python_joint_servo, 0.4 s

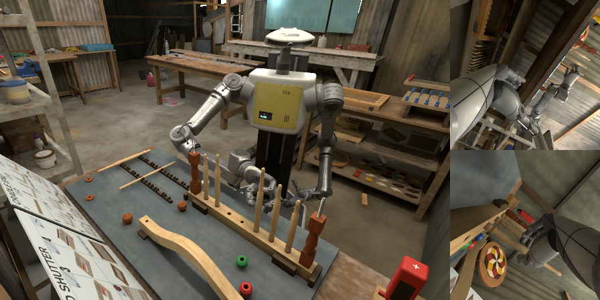R joints 55 32 -69 95 -37 -29 8, 725 75 908, 100 9 3, -9 100 -1, 27, tips 15 29 134, 26 72 135, 7 72 136, -11 44 69. L joints -39 10 -5 101 143 -62 18, 259 139 634, 32 -56 77, -84 22 50, 104, tips 9 10 133, 25 -112 135, 6 -113 135, -11 -113 131. Torso joints 572. Base. Camera 1268 165 1395, -82 -30 -49, -36 93 2
right.servo_j([0.965, 0.551, -1.198, 1.664, -0.641, -0.511, 0.145])
right.gripper.move(0.027)
right.move_thumb(0.015, 0.029, 0.134)
right.move_index(0.026, 0.072, 0.135)
right.move_middle(0.007, 0.072, 0.136)
right.move_ring(-0.011, 0.044, 0.069)
left.servo_j([-0.689, 0.172, -0.093, 1.756, 2.491, -1.078, 0.306])
left.gripper.move(0.104)
left.move_thumb(0.009, 0.010, 0.133)
left.move_index(0.025, -0.112, 0.135)
left.move_middle(0.006, -0.113, 0.135)
left.move_ring(-0.011, -0.113, 0.131)
torso.move(0.572)
base.move(0.000, 0.000, 0.000)

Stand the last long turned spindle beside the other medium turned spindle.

right.servo_j([0.963, 0.553, -1.201, 1.673, -0.640, -0.518, 0.143])
right.move_ring(-0.011, 0.044, 0.071)
